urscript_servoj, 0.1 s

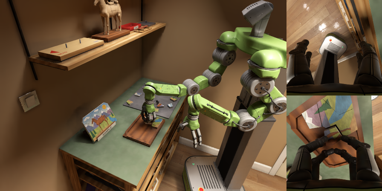R joints -19 22 39 43 136 126 25, 598 -21 871, 4 3 -100, -63 78 0, 32, tips 18 -23 146, 18 25 147, -18 5 141, -18 -7 141. L joints -4 -50 79 88 109 160 -128, 357 181 908, 0 0 -100, 49 -87 0, 126, tips 18 74 147, 18 -74 147, -18 -74 147, -18 74 147. Torso joints 703. Base. Camera 653 965 1680, -2 -85 -52, -100 1 1
servoj([-0.3230, 0.3874, 0.6745, 0.7572, 2.3761, 2.2053, 0.4376]) # right
rq_move(190) # right
set_thumb([0.018, -0.023, 0.146]) # right
set_index([0.018, 0.025, 0.147]) # right
set_middle([-0.018, 0.005, 0.141]) # right
set_ring([-0.018, -0.007, 0.141]) # right
servoj([-0.0626, -0.8659, 1.3856, 1.5276, 1.9038, 2.7956, -2.2300]) # left
rq_move(0) # left
set_thumb([0.018, 0.074, 0.147]) # left
set_index([0.018, -0.074, 0.147]) # left
set_middle([-0.018, -0.074, 0.147]) # left
set_ring([-0.018, 0.074, 0.147]) # left
set_torso([0.703])
set_base([0.000, 0.000, 0.0000])

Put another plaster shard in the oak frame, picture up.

servoj([-0.3226, 0.3950, 0.6634, 0.7551, 2.3800, 2.1978, 0.4547]) # right
rq_move(219) # right
set_thumb([0.018, -0.004, 0.139]) # right
set_index([0.018, -0.004, 0.136]) # right
set_middle([-0.018, -0.002, 0.138]) # right
set_ring([-0.018, 0.001, 0.138]) # right
set_base([0.000, 0.000, -0.0001])
